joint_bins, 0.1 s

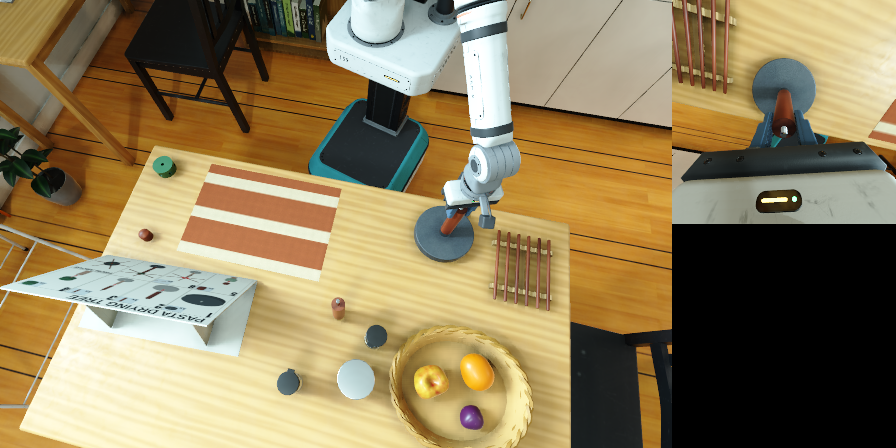R joints -46 44 88 0 48 10, 476 439 910, 0 0 -100, 60 -80 0, 30. Torso joints 518. Base. Camera 924 383 1719, -32 -20 -93, -50 87 -2

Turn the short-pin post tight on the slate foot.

128 129 127 128 128 131 0 128 128 128 128
